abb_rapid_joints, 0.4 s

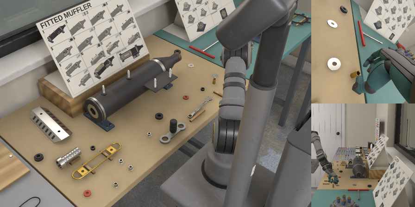R joints 55 55 -12 66 45 30 -52, 393 -514 849, 0 0 -100, 76 -65 0, 16, tips 14 19 90, 14 60 92, 5 37 62. Torso joints 524. Base. Camera -286 710 1828, 51 -56 -66, -74 -67 0
MoveAbsJ [54.9,55.4,-11.8,66.2,45.0,29.9,-52.1], vmax, fine, tool0;
g_MoveTo 16.2;
Set_thumb [13.6,19.3,90.4];
Set_index [13.9,59.7,91.7];
Set_middle [5.4,36.6,62.5];
Set_torso [523.5];
Set_base [0.0,0.0,0.0];

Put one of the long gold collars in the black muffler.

MoveAbsJ [55.9,57.2,-10.3,66.3,45.9,27.9,-53.9], vmax, fine, tool0;
g_MoveTo 16.6;
Set_thumb [13.6,19.1,90.4];
Set_index [14.0,60.5,91.2];
Set_middle [5.4,36.7,62.1];
